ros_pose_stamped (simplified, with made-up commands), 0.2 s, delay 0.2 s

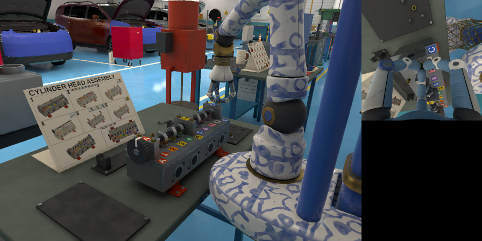R 350 -204 192, 0 0 -100, -67 74 0, 8, tips 0 -12 132, 11 5 132, -10 6 132. Base. Camera -86 712 507, 52 -77 -37, -82 -57 2
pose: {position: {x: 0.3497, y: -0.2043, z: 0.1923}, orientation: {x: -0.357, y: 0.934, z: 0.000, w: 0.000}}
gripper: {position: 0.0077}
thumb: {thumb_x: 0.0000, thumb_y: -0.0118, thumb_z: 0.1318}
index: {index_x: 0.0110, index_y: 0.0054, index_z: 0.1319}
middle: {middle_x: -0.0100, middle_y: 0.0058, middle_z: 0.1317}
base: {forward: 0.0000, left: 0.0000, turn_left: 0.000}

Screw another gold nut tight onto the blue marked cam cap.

pose: {position: {x: 0.3498, y: -0.2044, z: 0.1828}, orientation: {x: -0.373, y: 0.928, z: 0.000, w: 0.000}}
gripper: {position: 0.0000}
thumb: {thumb_x: 0.0000, thumb_y: -0.0092, thumb_z: 0.1298}
index: {index_x: 0.0079, index_y: 0.0029, index_z: 0.1298}
middle: {middle_x: -0.0071, middle_y: 0.0048, middle_z: 0.1297}
